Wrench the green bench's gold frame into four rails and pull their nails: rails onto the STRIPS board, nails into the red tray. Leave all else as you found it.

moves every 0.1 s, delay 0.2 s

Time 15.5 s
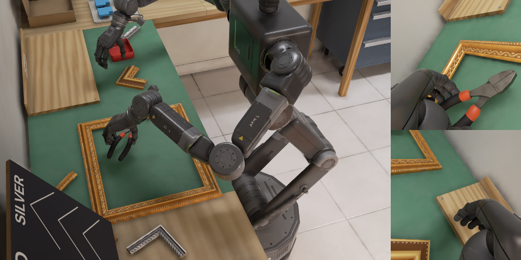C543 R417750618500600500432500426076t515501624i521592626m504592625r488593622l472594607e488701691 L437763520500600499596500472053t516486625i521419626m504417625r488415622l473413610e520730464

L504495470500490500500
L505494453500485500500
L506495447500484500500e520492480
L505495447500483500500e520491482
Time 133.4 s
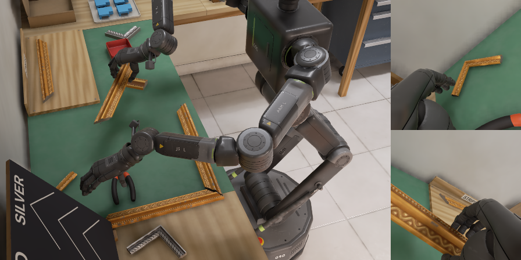C543 R432737574469594512406468507040t515518624i520573625m504573625r487572621l472569609e473665639 L428762469482598496596519522096t515512623i521394624m504393625r487393622l472397603e537712458

R499485489510483526500e494519500
R499487489510483527500e493525503
R499487489510484527500e494524504
R499487489510484526500e495528509
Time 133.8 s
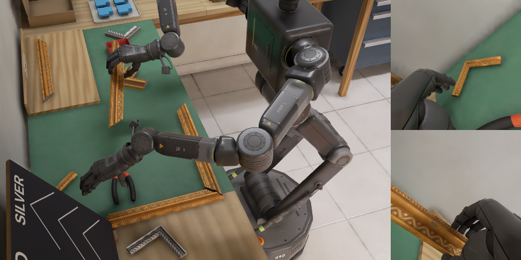C543 R429730569438578512422442475040t515518624i520573625m504573625r487572621l472569609e472667639 L428761469482598496596519522096t515512623i521394624m504393625r487393622l472397603e537712458

R499486488510484526500e496528513
R498486488510483526500e498528516 Le499501501
R498489488510483526500e500527519
R497485488509483527500e502525520 Le499498501
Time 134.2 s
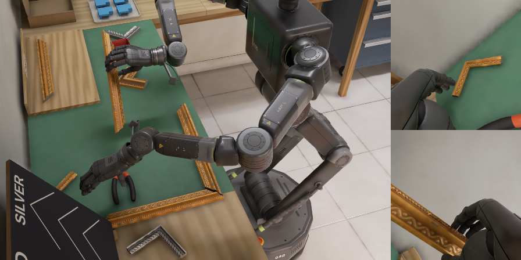C543 R427723564412548504457425449040t515518624i520573625m504573625r487572621l472569609e470677642 L428761469481598496596519522096t515512623i521394624m504393625r487393622l472397603e537711458

R497488488510483526500e504526521
R496486489509484525500e504516516
R498493494506490516500e502508508
R499495498502496506500
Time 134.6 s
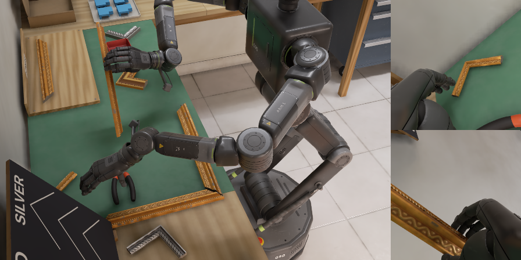C543 R426717558402513486500426433040t515518624i520573625m504573625r487572622l472569609e471688650 L428761469481598496596519522096t515512623i521394624m504393625r487393622l472397603e537711458

R501498499
R501498500
hold
hold
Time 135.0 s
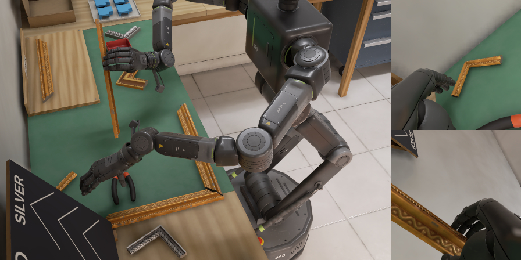C543 R425715556403500478516432429040t515518624i520573625m504573625r487572622l472569609e472690652 L428762469482598496596519522096t515512623i521394624m504393625r487393622l472397603e537712458

L500499500
R500497500
L501498500
L501498500
hold
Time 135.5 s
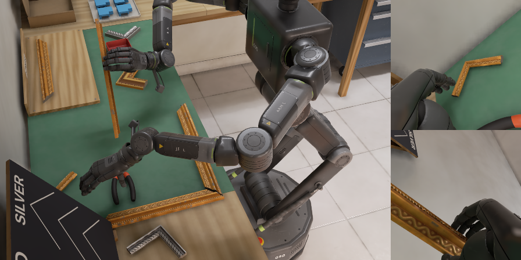C543 R425715556403500478516431429040t515518624i520573625m504573625r487572622l472569609e472690652 L428762469482598496596519522096t515512623i521394624m504393625r487393622l472397603e537712458

hold
R500502498500499501500 L499510500500499501500
R500506496500498501500 L498521499500498501500
R499508495500498501500 L500523500
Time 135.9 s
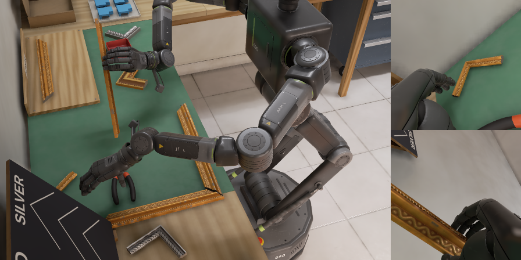C543 R425714555403500478516431429040t515518624i520573625m504573625r487572622l472569609e472690652 L428762469481598496596519522096t515512623i521394624m504393625r487393622l472397603e537712458

R499508495500498501500 L503516501
R499507495500498501500 L508508502
R500507495 L513502503
R500507495500498500500 L514498504
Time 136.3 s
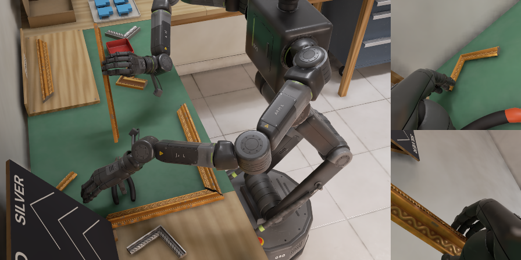C543 R424718553403499475519432430040t515518624i520573625m504573625r487572622l472569609e471692650 L428770469481598495595520524096t515512623i521394624m504393625r487393622l472397603e537716460

R499507494500498501500 L513498504
R498507495501498501500 L511499503
R499507495501498501500 L508498502
R499507495500498501500e500511497 L503491502
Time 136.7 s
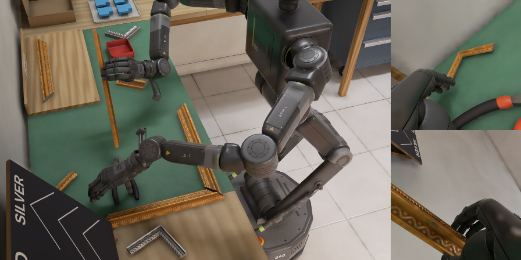C543 R423722550404498472522432430040t515518624i520573625m504573625r487572622l472569609e470694648 L433771470481598495595520524096t515512623i521394624m504393625r487393622l472397603e541717457

R499508495500498501500e501513497 L501484501e498490497
R499507495500498501500 L504483504500499499500
R499506495 L510488509501497498500
R499507495500498500500 L517495516501495497500
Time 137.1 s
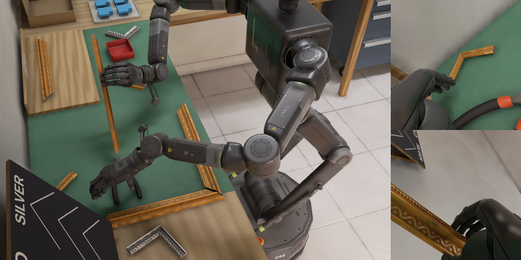C543 R422725548405497469525433430040t515518624i520573625m504573625r487572622l472569609e470698646 L434767470481598495595520524096t515512623i521394624m504393625r487393622l472397603e542715456

R499507495500498501500 L521500518501494496500
L516501512501496497500
hold
R501499501 L501499501
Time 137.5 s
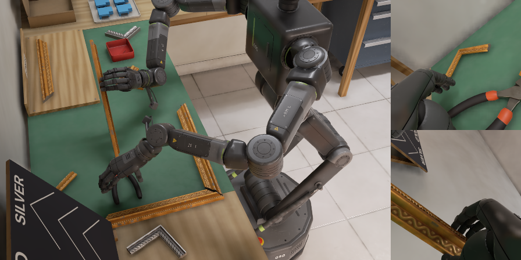C543 R421728545406496467527434430040t515518624i520573625m504573625r487572622l472569609e470701643 L441766476486599496594515531096t515512623i521394624m504393625r487393622l472397603e544715454

hold
hold
hold
hold
R501499501
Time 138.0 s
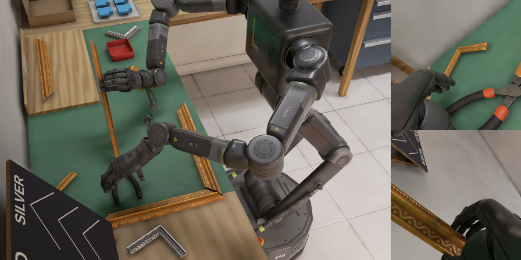C543 R421729545406496467527434430040t515518624i520573625m504573625r487572622l472569609e470701643 L442766477486599496594514531096t515512623i521394624m504393625r487393622l472397603e544715454

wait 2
R500503503500500499500 L503503493501500495500
R499507505501500499500 L504508487503500490500
R500509504 L504510486503500490500
R501508501 L503510490502500493500
R502506497 L503512495501500496500
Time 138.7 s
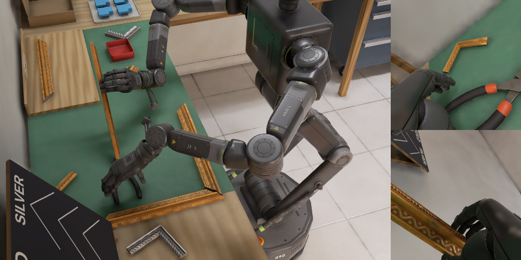C543 R421730546406497467527434430040t515518624i520573625m504573625r487572622l472569609e470702643 L443768474493600498595507532096t515512623i521394624m504393625r487393622l472397603e543714454

R502503495 L502512499
R504501494 L501508501
R504500493
R503500493
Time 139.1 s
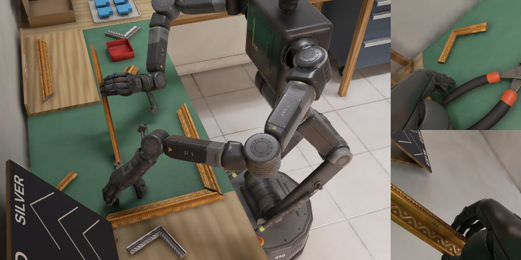C543 R421734545406497467527434430040t515518624i520573625m504573625r487572622l472569609e470704642 L444773471500600500595500531096t515512623i521394624m504393625r487393622l472397603e542715455

R503501494
hold
hold
hold
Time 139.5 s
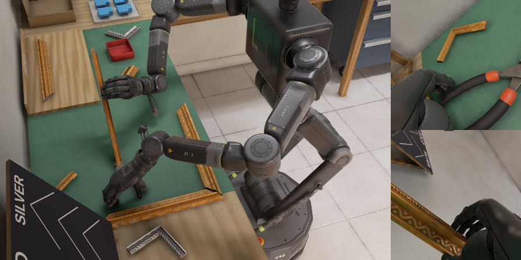C543 R422734542406497467527434430040t515518624i520573625m504573625r487572622l472569609e470705640 L443774471500600500595500532096t515512623i521394624m504393625r487393622l472397603e542715456

Lt500495501i500505501m500506500r500506500l500504502
Lt500489501i500511501m500511500r500511500l500509504
Lt500488501i500513501m500512500r500512500l500506503
Lt500494500i500505500m500505500r500505500l500503502
Lt500502500i500498500m500505500r500504500
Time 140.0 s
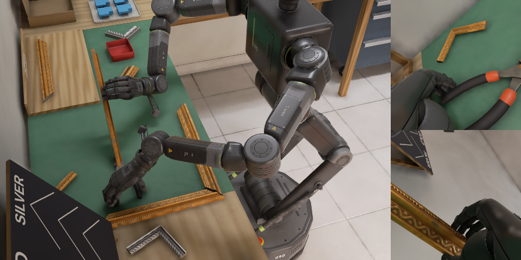C543 R422735542406497467527434430040t515518624i520573625m504573625r487572622l472569609e470705639 L443774471500600500595500532092t515506624i521401625m504399625r488399622l473403606e542715456

Lt500490501i500505500m500503500r500505500l500502501
Rt502539487m500487495 Lt501467498i500517500m500509500r500503500l499500500
Lt503449491i500527499m500513500r500503500l500502501
Lt504451489i499527498m500513499r500508500l500502501
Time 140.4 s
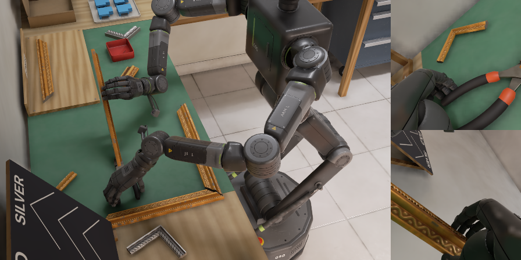C543 R422735542406497467527434430040t515518624i520573625m504573625r487572622l472569609e470705639 L443774471500600500595500531079t515500625i521406626m504406625r488408622l473407608e542715456

Lt503460492i499525498r500506500l500502501
Lt502469495i499520499m500510499r500505500l500503501
Lt502478498i500515500m501507500r500504500
Lt501487499i500510500m501504500r500502500
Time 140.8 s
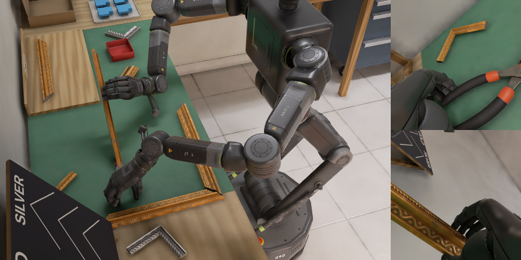C543 R422735542406497467527434430040t515518624i520573625m503572625r487572621l472569609e470705639 L443773471500600500595500531070t515493625i521408625m504408625r487409621l473410609e542715456

Lt501492500i500507500m500503500
Lt500494500i500506500m500502500
Lt500481499i500513500m500506500r500504500
Lt502460494i499523500m500511500r501506500
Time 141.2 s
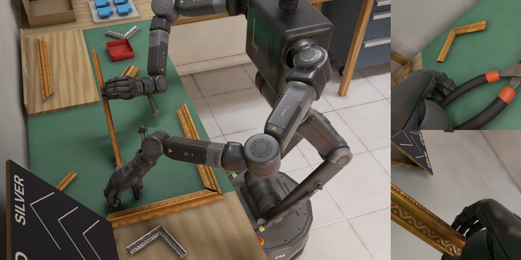C543 R422735542406497467527434430040t515518624i520573625m503572625r487572621l472569609e470705639 L443774471500600500595500531072t516496625i521409625m504408625r487409621l473412610e542715456

Lt504444485i499532497m500516499r501508500
Lt504445484r501508500
Lt504445483i500534495m501517498l500502500
Lt504445483r500509500
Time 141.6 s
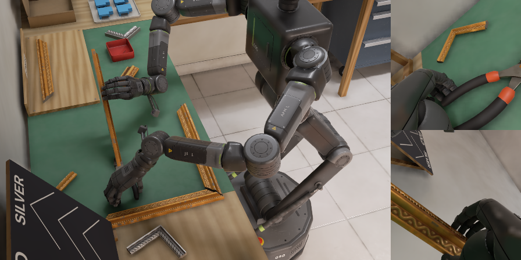C543 R422735542406497467527434430040t515518624i520573625m503572625r487572621l472569609e470705639 L443774471500600500595500531070t516494625i521410625m504409625r488410621l473412610e542715456

hold
hold
L501499501
hold
hold
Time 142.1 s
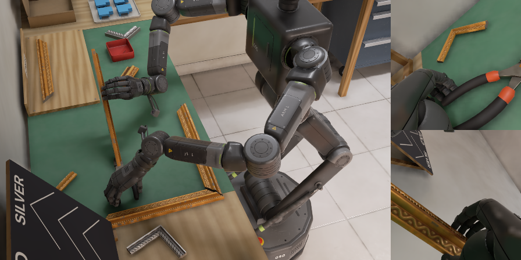C543 R422735542406497467527434430040t515518624i520573625m503572625r487572621l472569609e470705639 L443773471500600500595500531069t516494625i521409625m504409625r487410621l473414610e542715456

R503494495503500501500e498493495
R504490490506500502500e497488493
R505488487508500502500
R506488486509500503500
R508486484510500504500
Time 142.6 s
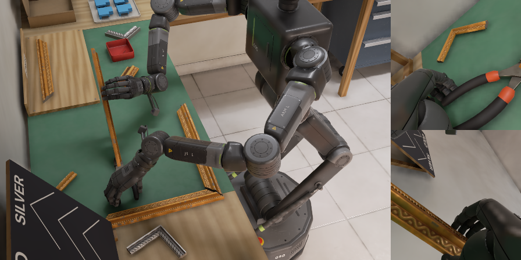C543 R423732539406497467528438426040t515518624i520573625m503572625r487572621l472569609e469703638 L443774471500600500595500531069t516494625i521409625m504409625r487410621l473414610e542715456

R509485482511500504500
R509485480512500503500e498479489
R509486478512499503500e498478485
R510487477513499504500
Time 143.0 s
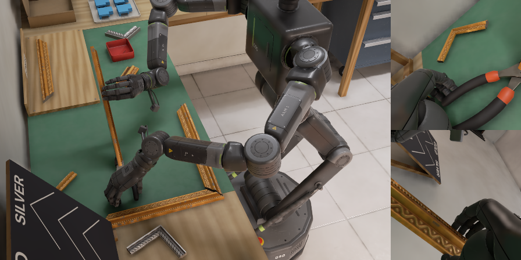C543 R425726533406497467530451418040t516518624i520573625m503572625r487570621l472569609e469697636 L444773471500600500595500531067t514492625i521410625m504410625r487411622l473414610e542715455

R511490477513499504500t500540487i501478494
R511491475513499504500
R512494474513499503500 Lt508446483r501509500
R512495473514499503500t504542486m501490497r500499501e503477474
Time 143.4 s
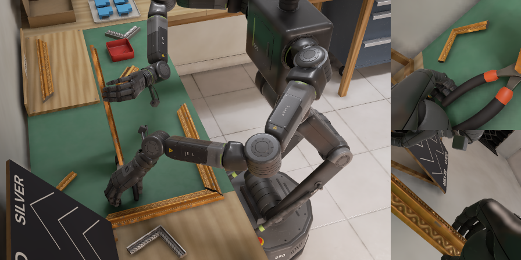C543 R427720525406497467532467411040t514516625i519572625m503571624r487568621l472569609e468688631 L444773470500600500595500532067t512492625i521411625m504410625r487411622l473414610e542715455

R513497472514499503500
R510493475513500504500
R510493478512501503500t509541486i500480494r500495499e505486478 Lt509448483i498531495m500515498r500509499
R510493479511501503500e505490479
